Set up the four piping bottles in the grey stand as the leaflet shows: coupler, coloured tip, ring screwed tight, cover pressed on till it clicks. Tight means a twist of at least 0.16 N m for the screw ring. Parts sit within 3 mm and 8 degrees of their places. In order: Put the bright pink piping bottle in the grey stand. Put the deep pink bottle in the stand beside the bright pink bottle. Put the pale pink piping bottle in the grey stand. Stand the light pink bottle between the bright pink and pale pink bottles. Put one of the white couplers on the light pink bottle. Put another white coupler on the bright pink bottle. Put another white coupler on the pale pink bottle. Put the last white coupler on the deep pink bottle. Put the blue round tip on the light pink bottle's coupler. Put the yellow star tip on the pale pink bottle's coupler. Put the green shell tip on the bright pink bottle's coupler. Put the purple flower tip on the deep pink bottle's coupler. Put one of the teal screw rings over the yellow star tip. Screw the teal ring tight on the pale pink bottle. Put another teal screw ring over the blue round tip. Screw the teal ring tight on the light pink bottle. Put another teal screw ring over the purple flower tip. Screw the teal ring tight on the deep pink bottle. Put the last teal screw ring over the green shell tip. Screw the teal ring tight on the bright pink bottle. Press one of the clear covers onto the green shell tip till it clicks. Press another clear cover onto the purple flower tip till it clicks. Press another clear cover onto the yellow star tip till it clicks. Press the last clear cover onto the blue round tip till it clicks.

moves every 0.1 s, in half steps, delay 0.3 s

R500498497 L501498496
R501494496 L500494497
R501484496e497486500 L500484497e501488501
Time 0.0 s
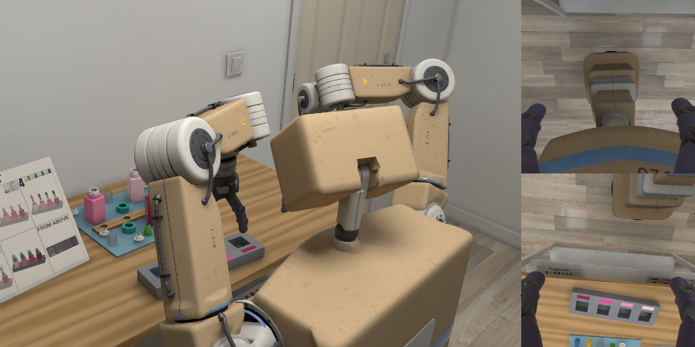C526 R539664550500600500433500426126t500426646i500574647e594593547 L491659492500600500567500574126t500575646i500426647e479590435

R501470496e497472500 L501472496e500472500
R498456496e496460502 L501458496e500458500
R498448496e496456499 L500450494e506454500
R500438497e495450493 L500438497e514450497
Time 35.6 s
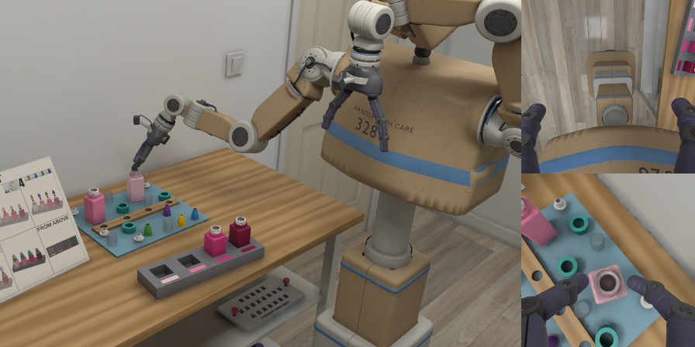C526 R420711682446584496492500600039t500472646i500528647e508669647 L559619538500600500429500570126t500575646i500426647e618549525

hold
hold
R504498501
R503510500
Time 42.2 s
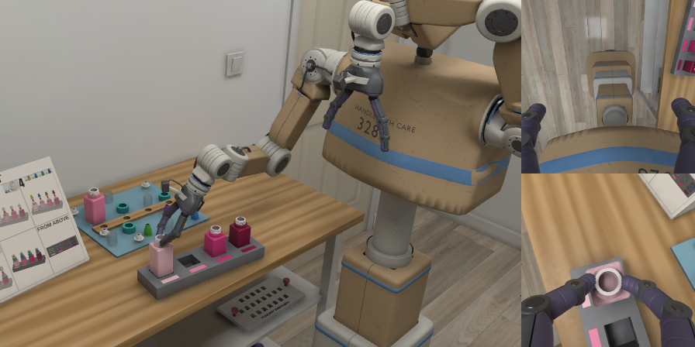C526 R454710573448583481466500594023t500480646i500520646e523679638 L559619538500600500429500570126t500575646i500426647e617549525

R503508500
R503508500
R504506498
R506506500
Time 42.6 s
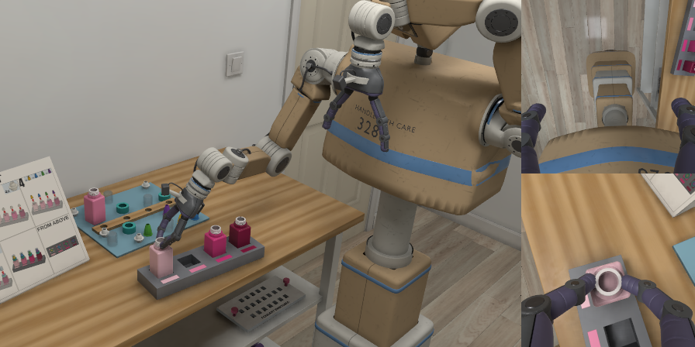C526 R454713573448583482466500594023t500480646i500520646e523679639 L559619538500600500429500570126t500575646i500426647e617549525

R504508501
R504508501
R503506500
hold
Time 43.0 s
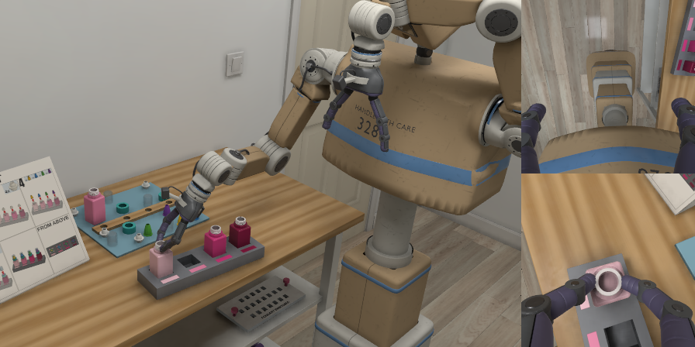C526 R454715573448583482466500594023t500480646i500520646e523679639 L559619538500600500429500570126t500575646i500426647e617549525

hold
hold
Rt500506498i500492497
Rt500499500i500499500
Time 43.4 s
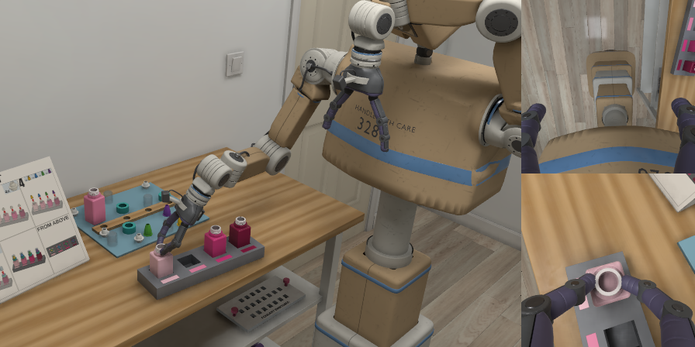C526 R454717573448583482466500594023t500480646i500520646e523679640 L559619538500600500429500570126t500575646i500426647e617549525

R503494500t500498500i500502500
R501490501t500496500i500504500
R500472503t500493500i500507500
R498456509
R480458528i500504500
R458472551500502500500t500499500
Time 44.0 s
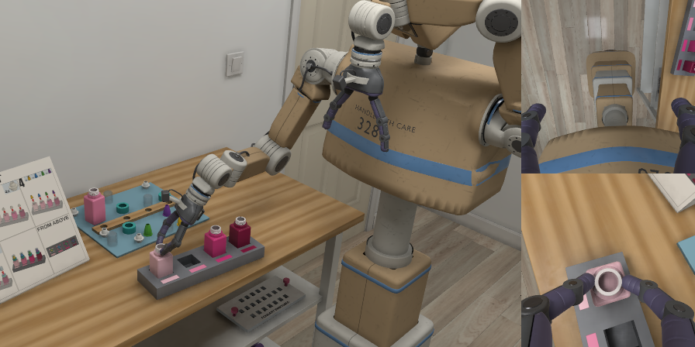C526 R454716573448583481466500594027t500478646i500522647e523679640 L559619538500600500429500570126t500575646i500426647e617549525

R442486572
R434494584500504500500
R432498587
R430498588501504501500
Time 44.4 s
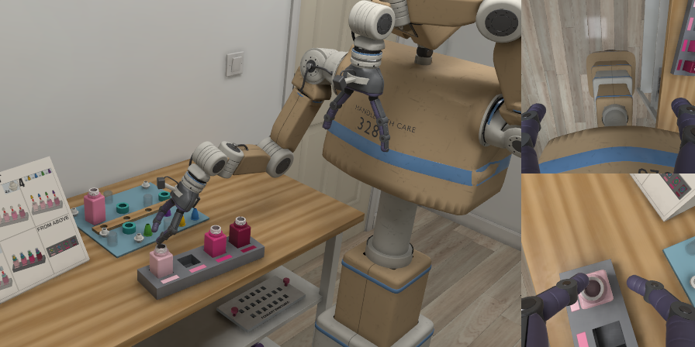C526 R450710579448583481466500594039t500472646i500527647e525680637 L559619538500600500429500570126t500575646i500426647e617549525

R429498590501504501500e466486496
R429498590501504501500
R430496588501504501500
R432496589501504501500
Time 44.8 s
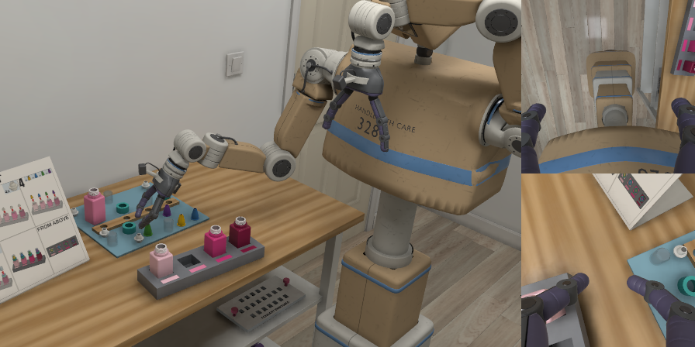C526 R436710596448584482468500595039t500472646i500528647e526680632 L559619538500600500429500570126t500575646i500426647e617549525

R432496589500504500500
R430496588500504500500
R430496588501504501500
R433496588501504501500
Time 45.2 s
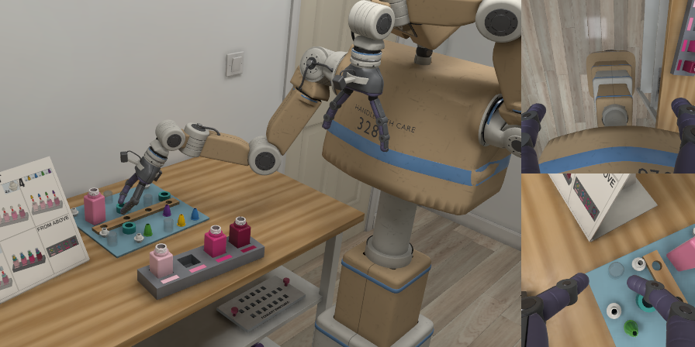C526 R421710614448584484470500595039t500472646i500528647e517676633 L559619539500600500429500570126t500575646i500426647e617549525

R440496581501504501500
R448494569501504501500
R461494554
R476494538
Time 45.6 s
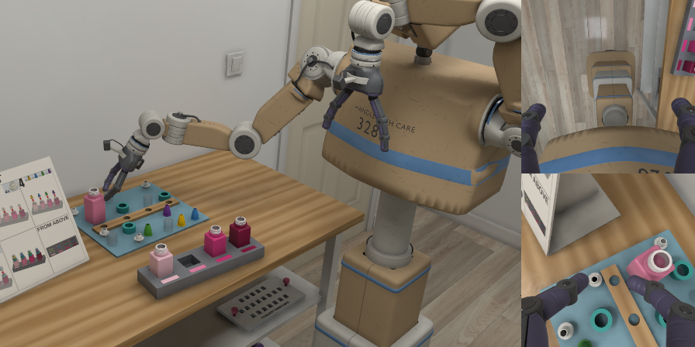C526 R406711632448584485472500596039t500472646i500528647e504667640 L559619538500600500429500570126t500575646i500426647e617549525

R490496520
R498496509500502500500
R504494501
R506494500
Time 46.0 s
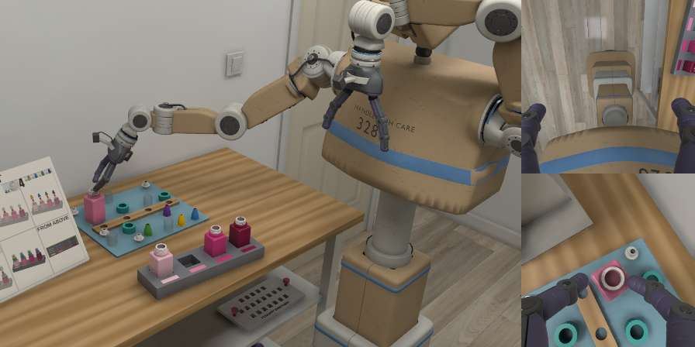C526 R397711644448584486473500596039t500472646i500528647e495657646 L559619538500600500429500570126t500575646i500426647e618549525

R506498500
R503510497
R504522496
R504526496501500501500
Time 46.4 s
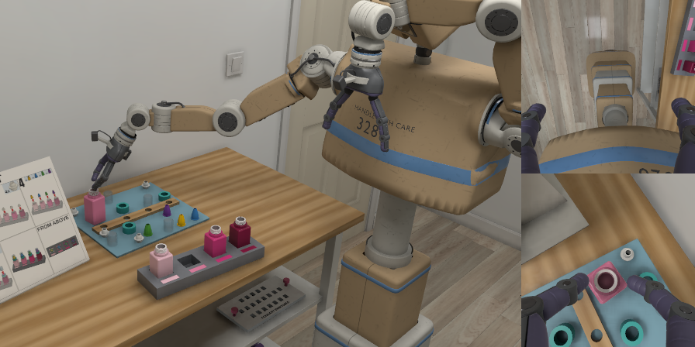C526 R396711645448584486474500597039t500472646i500528647e494655647 L559619538500600500429500570126t500575646i500426647e618549525

R504522498
R506510500
R506500500
hold
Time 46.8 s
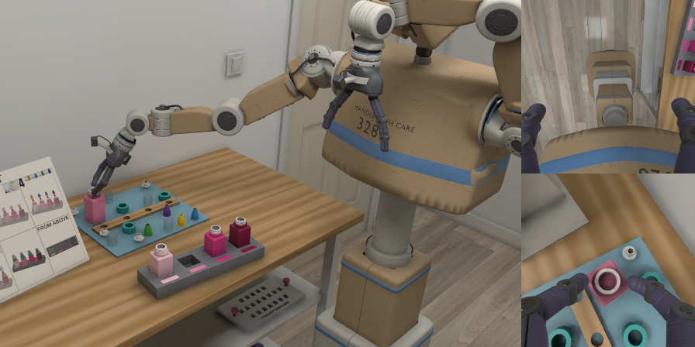C526 R396715644448584486474500597039t500472646i500528647e493654646 L559619538500600500429500570126t500575646i500426647e618549525

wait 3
R507494498
R510492498
hold
hold
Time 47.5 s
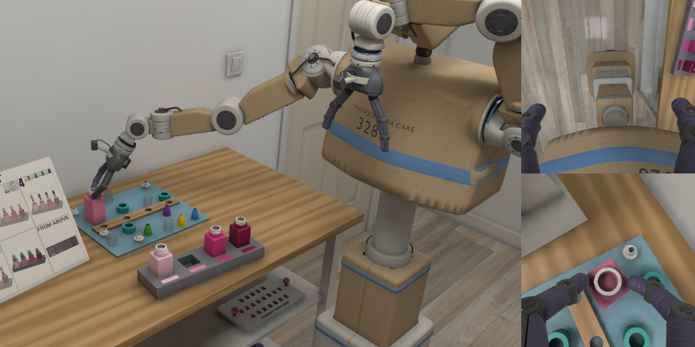C526 R395718644447584486474500597039t500472646i500528647e493654646 L559619538500600500429500570126t500575646i500426647e618549525

hold
R501496501t500505500i500495500
R501498501
Rt500505500i500495500
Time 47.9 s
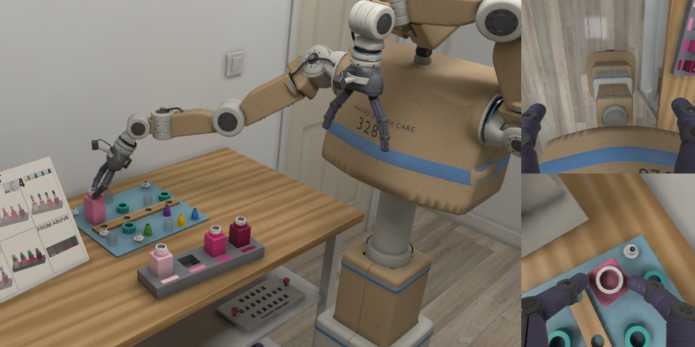C526 R396717644447584486474500597039t500472646i500528647e494655646 L559619538500600500429500570126t500575646i500426647e618549525

Rt500505500i500495500
Rt500505500i500495500
Rt500501500i500495500
Rt500502499i500497499
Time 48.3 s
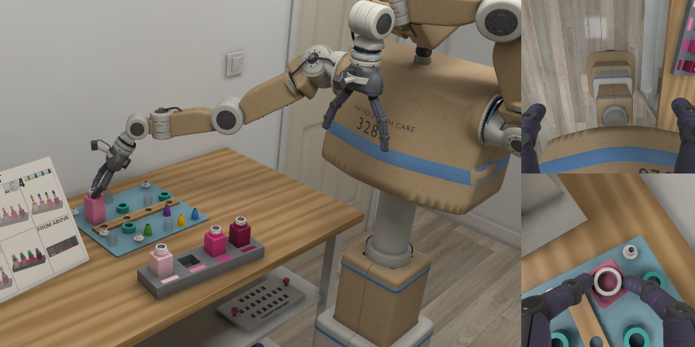C526 R395718644447584486474500597029t500477646i500523647e493654646 L559619538500600500429500570126t500575646i500426647e618549525

Rt500506498i500491497
Rt500511496i500485494
Rt500512496i500484494
R506492500i500484494
R506486500
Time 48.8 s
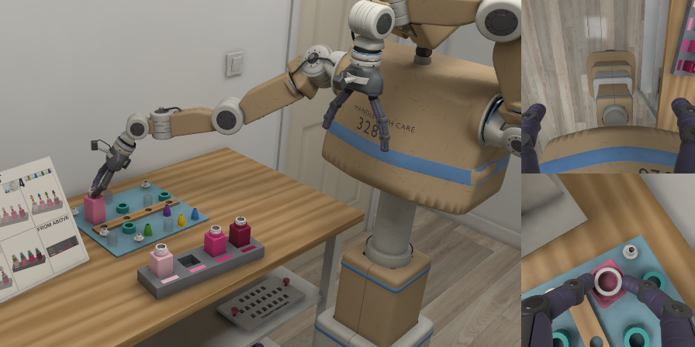C526 R395718644447584486474500597024t500479646i500520647e493654646 L559619538500600500429500570126t500575646i500426647e618549525

R511470494499502501500e509510502
R521456486e521528498
R547456467500502500500
R573464447500504500500
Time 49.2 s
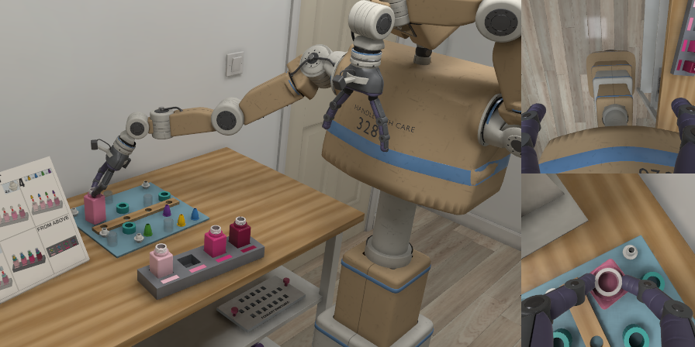C526 R395717644447584486474500597023t500480646i500520646e493654646 L559619538500600500429500570126t500575646i500426647e618549525

R589468435500508500500
R595472432500508500500
R593480431499508499500
R592486432499508499500
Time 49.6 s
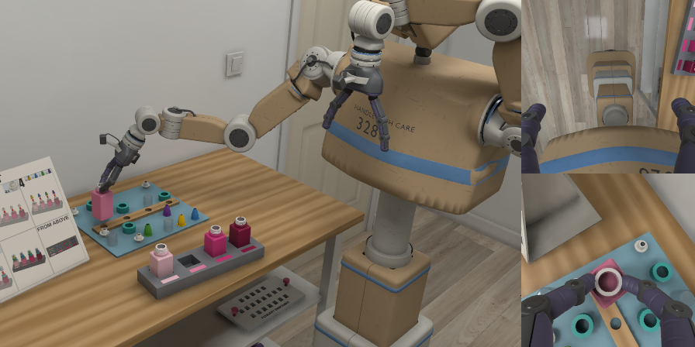C526 R405709636446584488477499597023t500480646i500520646e502665643 L559619538500600500429500570126t500575646i500426647e618549525

R592492432500508500500
R593498431500508500500
R595500429499506499500
R593500431499506499500
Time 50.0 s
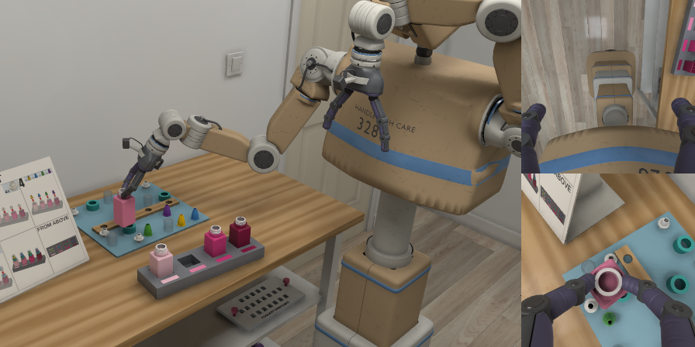C526 R424706623445583491483500599023t500480646i500520646e518677636 L559619538501600500429500570126t500575646i500426647e617549525

R593500431500508500500
R595500429499508499500
R597502429500506497500e478486542
R593502431500506497500e467484521
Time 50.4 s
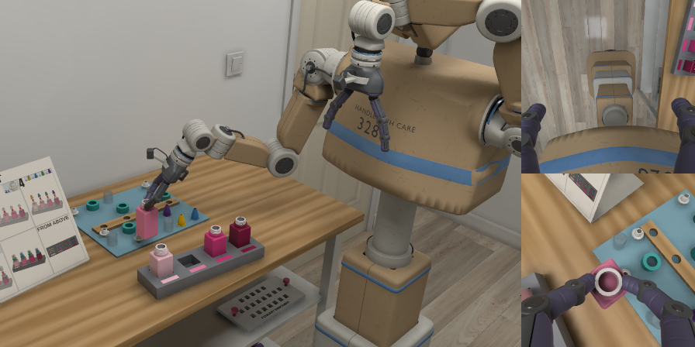C526 R442706609445583494488499599023t500480646i500520646e529681642 L559619538500600500429500570126t500575646i500426647e617549525

R586500435499508499500e462482506
R574498446499506499500e468488487
R559498459500504497500
R543498471
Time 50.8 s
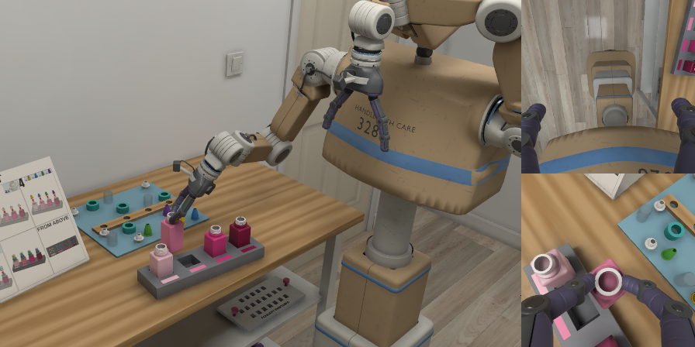C526 R461707594445583497494499600023t500480646i500520646e525678653 L559619538500600500429500570126t500575646i500426647e617549525

R523498483499502499500
hold
hold
hold
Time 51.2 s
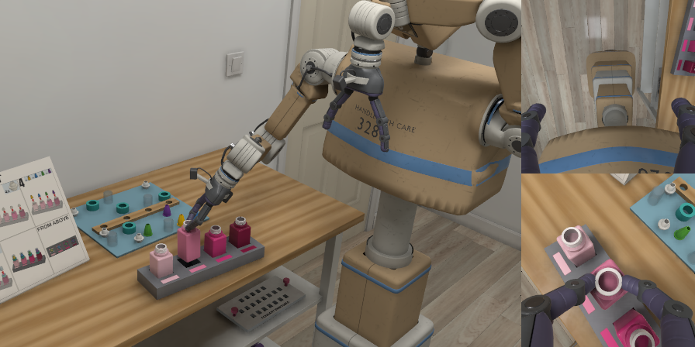C526 R471707587445584499496499600023t500480646i500520646e519676651 L559619538500600500429500570126t500575646i500426647e617549525

hold
hold
R503496500
R500498500
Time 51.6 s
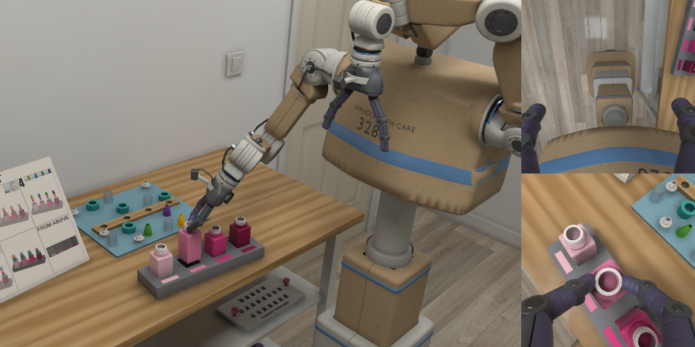C526 R471707586445584498497500600023t500480646i500520646e519676651 L559619539500600500429500570126t500575646i500426647e617549526

hold
hold
hold
R506496500501504501500
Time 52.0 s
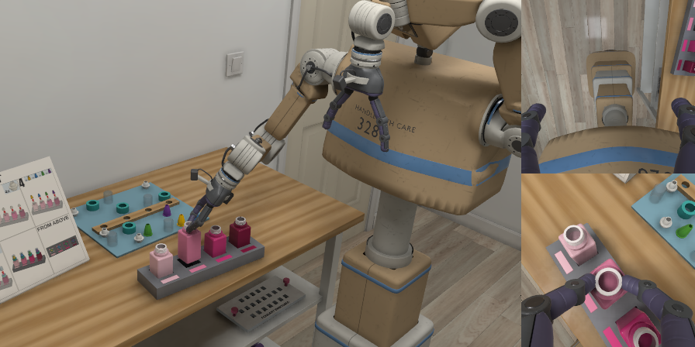C526 R471708586445584498497500600023t500480646i500520646e519676651 L559619538500600500429500570126t500575646i500426647e617549525

R506500497503510500500
R504502498503512500500
R504502498
R503502500
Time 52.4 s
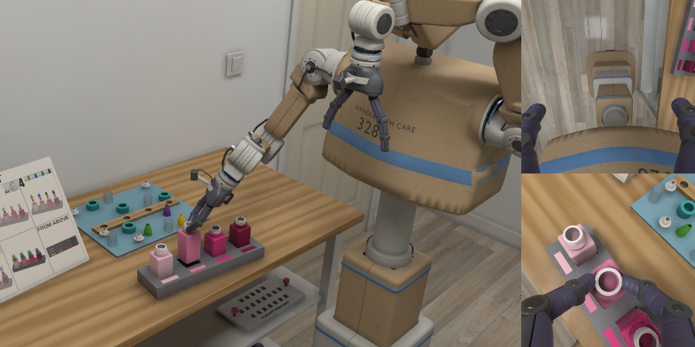C526 R471708586445584500499499600023t500480646i500520646e519676651 L559619538500600500429500570126t500575646i500426647e617549525

R503504500e493496502
R504508501e492494503
R504508501e492494503
R503508500e493496502
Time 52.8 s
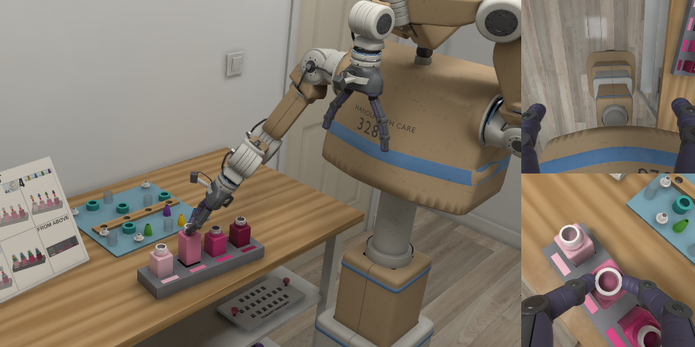C526 R471709586445584503503498600023t500480646i500520646e517675649 L559619538500600500429500570126t500575646i500426647e617549525

R503506500e494496500
R503506500e494496500
R503508500e494496500
R503508500e494498500
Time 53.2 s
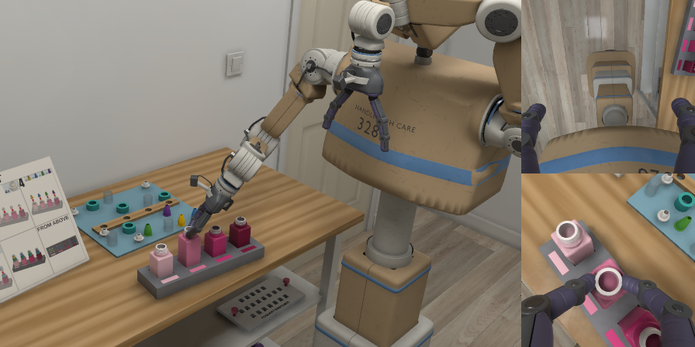C526 R471712586445584503503498600023t500480646i500520646e515674650 L559619538500600500429500570126t500575646i500426647e617549525

R504508501e496498499
R504506501e497498500
R504508501e496496499
R503508500e497496497
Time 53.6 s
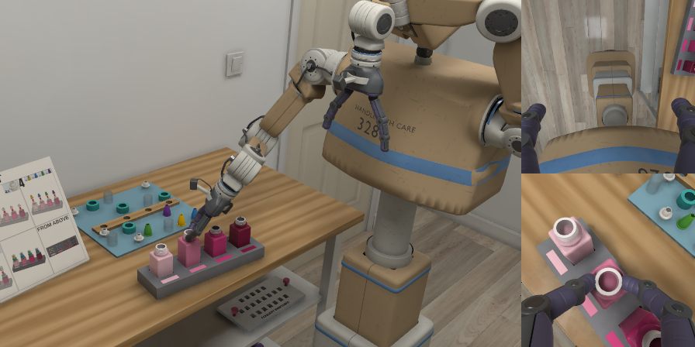C526 R471714586445584503503498600023t500480646i500520646e514673651 L559619538500600500429500570126t500575646i500426647e617549526

R503508500e497498497
R503504500500500500500e497500497
Re500500497
hold
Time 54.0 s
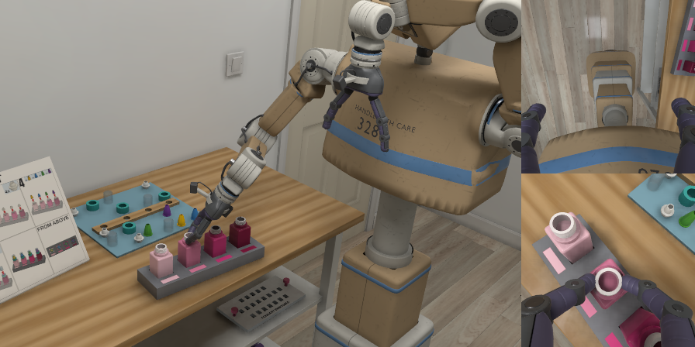C526 R471716586445584503503498600023t500480646i500520646e513672651 L559619538500600500429500570126t500575646i500426647e617549525

hold
hold
Rt500505498i500491497
R503494500t500501500i500499500
